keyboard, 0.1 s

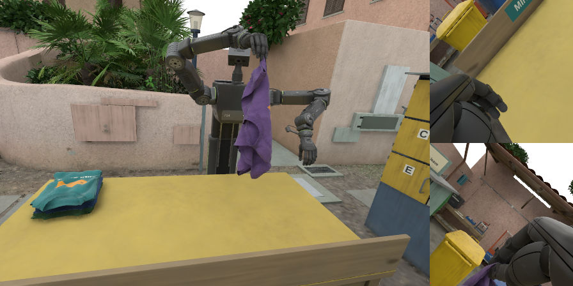R 167 -63 797, 25 79 -56, 32 -61 -72, 0, tips 13 36 105, 18 45 106, 3 40 106, -11 38 102, -23 39 92. L 450 375 919, 0 100 0, -3 0 100, 40, tips 12 -13 104, 18 -65 105, 4 -65 105, -11 -66 102, -24 -67 92. Base. Camera 1329, 2 32 95, 100 -7 0

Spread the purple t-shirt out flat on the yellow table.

R> d10 f2 s1
